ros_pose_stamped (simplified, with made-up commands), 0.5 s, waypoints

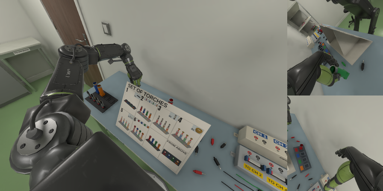R 490 -129 531, -1 -1 -100, 86 50 -1, 96, tips 15 -12 123, 21 106 124, 4 106 125, -13 107 122, -28 104 102. L 462 423 155, 1 0 -100, 26 97 0, 21, tips 16 -30 124, 24 -64 125, 6 -68 125, -10 -43 56, -22 -42 51. Base. Head 38 47. Camera 88 51 621, 54 42 -73, 62 -79 0
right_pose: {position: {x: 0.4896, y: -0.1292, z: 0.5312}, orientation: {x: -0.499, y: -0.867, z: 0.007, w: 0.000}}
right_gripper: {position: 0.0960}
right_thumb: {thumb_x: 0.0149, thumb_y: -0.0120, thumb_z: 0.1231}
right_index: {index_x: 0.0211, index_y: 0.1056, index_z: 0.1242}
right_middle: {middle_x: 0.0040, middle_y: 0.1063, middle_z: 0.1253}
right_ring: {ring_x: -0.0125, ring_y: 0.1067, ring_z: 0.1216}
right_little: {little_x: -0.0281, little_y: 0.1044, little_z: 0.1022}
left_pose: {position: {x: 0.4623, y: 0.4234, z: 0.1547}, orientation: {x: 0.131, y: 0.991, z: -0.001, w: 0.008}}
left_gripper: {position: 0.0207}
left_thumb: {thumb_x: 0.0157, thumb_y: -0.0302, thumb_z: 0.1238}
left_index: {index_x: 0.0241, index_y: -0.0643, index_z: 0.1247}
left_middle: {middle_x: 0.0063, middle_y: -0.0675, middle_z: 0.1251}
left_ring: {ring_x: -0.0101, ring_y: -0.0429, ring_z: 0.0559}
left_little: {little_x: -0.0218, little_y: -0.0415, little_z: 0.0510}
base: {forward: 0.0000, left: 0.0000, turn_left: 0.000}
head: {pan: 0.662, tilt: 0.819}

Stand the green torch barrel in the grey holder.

right_pose: {position: {x: 0.4889, y: -0.1293, z: 0.5315}, orientation: {x: -0.499, y: -0.867, z: 0.006, w: 0.000}}
left_pose: {position: {x: 0.4717, y: 0.2207, z: 0.1575}, orientation: {x: 0.220, y: 0.975, z: -0.005, w: 0.015}}
left_gripper: {position: 0.0059}
left_thumb: {thumb_x: 0.0163, thumb_y: -0.0490, thumb_z: 0.1173}
left_index: {index_x: 0.0225, index_y: -0.0573, index_z: 0.1225}
left_middle: {middle_x: 0.0061, middle_y: -0.0554, middle_z: 0.1202}
left_ring: {ring_x: -0.0100, ring_y: -0.0425, ring_z: 0.0558}
left_little: {little_x: -0.0214, little_y: -0.0415, little_z: 0.0512}
